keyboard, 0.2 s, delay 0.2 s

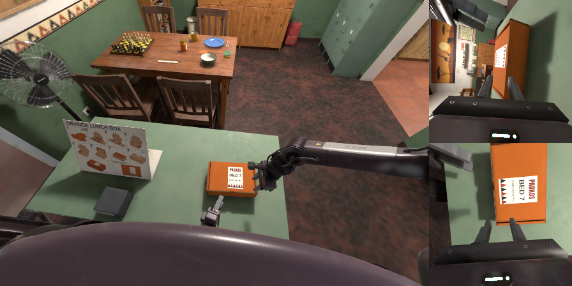R 184 696 256, -24 97 1, 4 0 100, 41. L 27 739 190, 38 29 88, -2 95 -31, 33. Base. Camera 850, 0 83 56, 100 0 0

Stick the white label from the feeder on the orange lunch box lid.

R> d12 r7 s2 z20 L> a11 r6 s2 z27
